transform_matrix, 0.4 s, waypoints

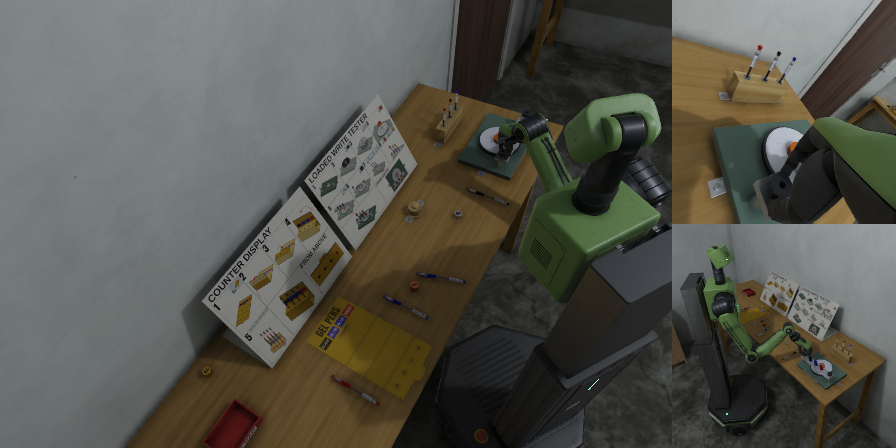R 539 -241 97, 0 1 -100, 94 -33 0, 17, tips 14 26 125, 15 69 125, 7 45 69, -10 42 62. Base. Camera -311 624 1294, 58 -17 -80, -42 -90 -11
matrix: 0.333 0.943 0.000 0.539 0.943 -0.333 0.006 -0.241 0.005 -0.002 -1.000 0.097; gripper: 0.017; thumb: 0.014 0.026 0.125; index: 0.015 0.069 0.125; middle: 0.007 0.045 0.069; ring: -0.010 0.042 0.062
base: 0.000 0.000 0.000

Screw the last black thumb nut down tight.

matrix: 0.333 0.943 0.000 0.539 0.943 -0.333 0.006 -0.241 0.006 -0.002 -1.000 0.097; gripper: 0.006; thumb: -0.003 0.034 0.125; index: 0.032 0.062 0.125; middle: 0.006 0.045 0.068
